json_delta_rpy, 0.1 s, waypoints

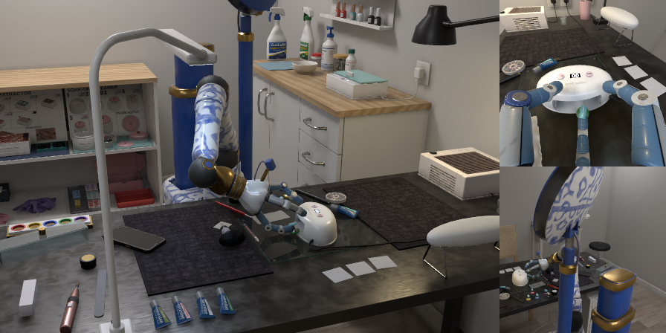R 600 -68 812, 42 80 -43, 67 -59 -45, 70, tips 0 -43 147, 37 21 146, -37 22 147. Base. Camera 1664 -792 1418, -82 46 -35, 49 87 0

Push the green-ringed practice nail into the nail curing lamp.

{"arm": {"position": {"x": 2.9, "y": 5.2, "z": 0.0}, "rotation": {"roll": 0.0, "pitch": 0.0, "yaw": -0.5}, "thumb": {"thumb_x": 0.0, "thumb_y": -0.1, "thumb_z": 0.0}, "index": {"index_x": 0.1, "index_y": 0.0, "index_z": -0.1}, "middle": {"middle_x": -1.1, "middle_y": 0.2, "middle_z": 0.1}}, "base": {"forward": 0.0, "left": -0.1, "turn_left": 0.0}}
